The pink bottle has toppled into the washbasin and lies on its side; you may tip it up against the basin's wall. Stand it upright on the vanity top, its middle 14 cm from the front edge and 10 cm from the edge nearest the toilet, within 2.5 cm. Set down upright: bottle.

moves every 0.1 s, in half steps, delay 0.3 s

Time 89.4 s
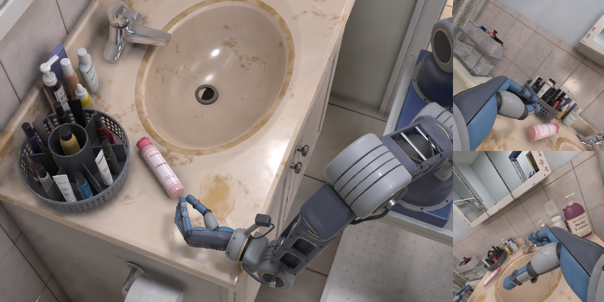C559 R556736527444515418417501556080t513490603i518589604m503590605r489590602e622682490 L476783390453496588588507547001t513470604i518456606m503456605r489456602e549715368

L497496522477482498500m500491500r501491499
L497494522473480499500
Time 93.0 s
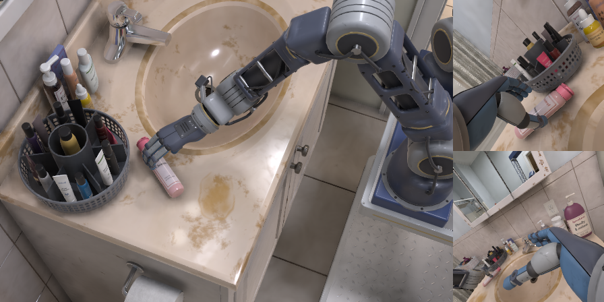C559 R556736527444515418417501556080t513490603i518589604m503590605r489590602e622682490 L460795422459591488576541550051t513492604i518429605m503428606r490429602e546699426

L497508497t500501500i500505500m500506500r500505500
L499504497i500505500m500506500r500505500
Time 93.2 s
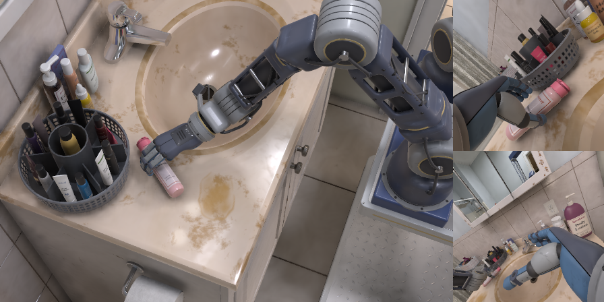C559 R556736527444515418417501556080t513490603i518589604m503590605r489590602e622682490 L459799421459591489577541549045t513489604i518432605m503431606r490432602e543701425

L501504498i500505500m500506500r500505500
Li500505500m500506500r500505500
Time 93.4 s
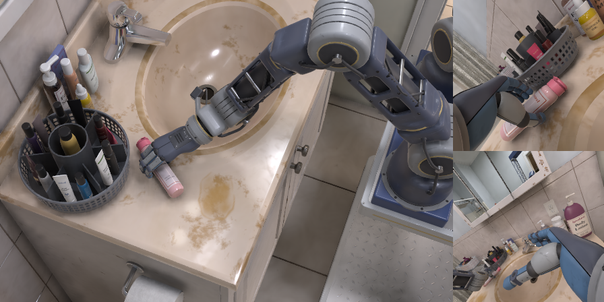C559 R556736527444515418417501556080t513490603i518589604m503590605r489590602e622682490 L458800421459591489577541549040t513488604i518435605m503435606r490435602e542702425

Li500505500m500506500r500505500
Li500505500m500506500r500505500
